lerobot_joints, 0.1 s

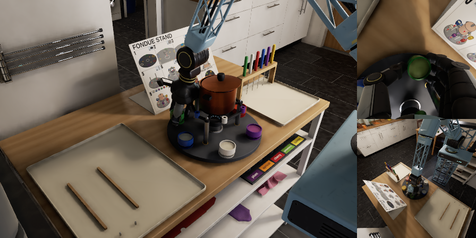R joints 14 48 5 109 -13 9 62, 738 -106 46, 24 -1 -97, 47 -87 13, 53, tips 0 -36 175, 30 32 178, 0 40 179, -30 31 177. Torso joints 643. Camera 70 637 727, 55 -61 -57, -74 -67 0
{"j1.pos": 13.9, "j2.pos": 48.4, "j3.pos": 5.4, "j4.pos": 108.8, "j5.pos": -12.8, "j6.pos": 9.3, "j7.pos": 62.3, "grip.pos": 35, "thumb_x.pos": 0.0, "thumb_y.pos": -35.7, "thumb_z.pos": 174.8, "index_x.pos": 30.3, "index_y.pos": 31.6, "index_z.pos": 177.8, "middle_x.pos": 0.0, "middle_y.pos": 40.4, "middle_z.pos": 179.1, "ring_x.pos": -30.3, "ring_y.pos": 31.2, "ring_z.pos": 177.4, "t1.pos": 643.3}

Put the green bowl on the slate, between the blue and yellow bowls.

{"j1.pos": 13.9, "j2.pos": 49.2, "j3.pos": 6.1, "j4.pos": 104.6, "j5.pos": -12.8, "j6.pos": 18.9, "j7.pos": 62.8, "grip.pos": 42, "thumb_x.pos": 0.0, "thumb_y.pos": -44.8, "thumb_z.pos": 174.8, "index_x.pos": 30.3, "index_y.pos": 40.2, "index_z.pos": 177.8, "middle_x.pos": 0.0, "middle_y.pos": 46.9, "middle_z.pos": 178.6, "ring_x.pos": -30.3, "ring_y.pos": 41.8, "ring_z.pos": 177.4, "t1.pos": 643.7}
